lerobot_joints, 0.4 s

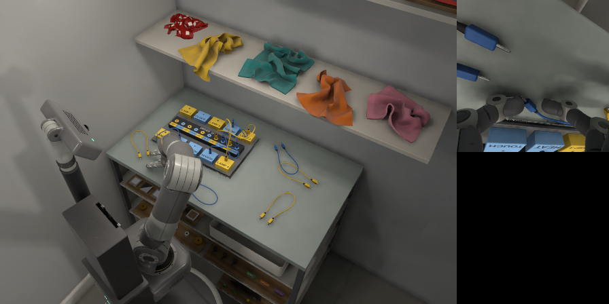R joints 51 21 98 135 -48 34 -58, 395 298 9, 25 30 -92, -58 81 10, 24, tips 0 -24 158, 30 124 157, 0 22 160, -30 125 157. Torso joints 533. Base. Camera -233 -691 1381, 46 48 -74, 73 -69 0
{"j1.pos": 50.5, "j2.pos": 20.6, "j3.pos": 98.3, "j4.pos": 135.0, "j5.pos": -48.0, "j6.pos": 34.5, "j7.pos": -57.7, "grip.pos": 15, "thumb_x.pos": 0.0, "thumb_y.pos": -24.4, "thumb_z.pos": 157.6, "index_x.pos": 30.3, "index_y.pos": 124.2, "index_z.pos": 157.2, "middle_x.pos": 0.0, "middle_y.pos": 22.4, "middle_z.pos": 160.0, "ring_x.pos": -30.3, "ring_y.pos": 125.0, "ring_z.pos": 156.6, "t1.pos": 532.5, "forward.pos": 0.0, "left.pos": 0.0, "turn_left.pos": 0.0}

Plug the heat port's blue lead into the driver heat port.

{"j1.pos": 49.4, "j2.pos": 21.9, "j3.pos": 97.6, "j4.pos": 133.2, "j5.pos": -47.4, "j6.pos": 38.1, "j7.pos": -61.7, "grip.pos": 15, "thumb_x.pos": 0.0, "thumb_y.pos": -24.4, "thumb_z.pos": 157.9, "index_x.pos": 30.3, "index_y.pos": 124.5, "index_z.pos": 157.0, "middle_x.pos": 0.0, "middle_y.pos": 20.9, "middle_z.pos": 159.5, "ring_x.pos": -30.3, "ring_y.pos": 124.2, "ring_z.pos": 157.2, "t1.pos": 532.9, "forward.pos": 0.0, "left.pos": 0.0, "turn_left.pos": 0.0}
